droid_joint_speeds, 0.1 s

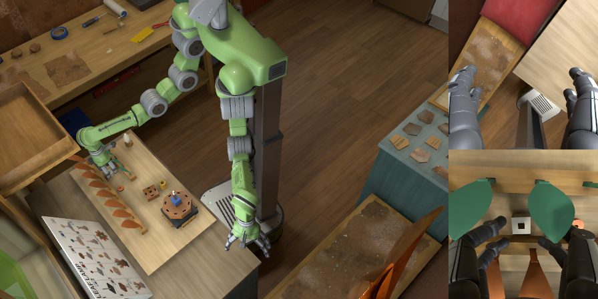R joints -4 20 34 41 39 -116 -64, 596 -159 63, -2 0 -100, -30 95 0, 46, tips 18 -31 147, 18 31 147, -18 31 146, -18 -31 146. L joints 65 -42 84 73 133 131 -153, 236 535 189, 9 19 -98, 77 -64 -5, 126, tips 18 74 147, 18 -74 147, -18 -74 147, -18 74 147. Torso joints 825. Base. Camera 502 1039 1540, -23 -56 -80, -88 46 -6

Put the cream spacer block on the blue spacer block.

[-0.01, 0.07, -0.07, -0.05, -0.03, 0.06, -0.02, 0.63, 0.000, 0.000, 0.000, 0.000, 0.000, 0.000, 0.000, 0.000, 0.000, 0.000, 0.000, 0.000, 0.00, 0.00, 0.00, 0.00, 0.00, 0.00, 0.00, 0.00, 0.000, 0.000, 0.000, 0.000, 0.000, 0.000, 0.000, 0.000, 0.000, 0.000, 0.000, 0.000, 0.000, 0.000, 0.000, 0.00]
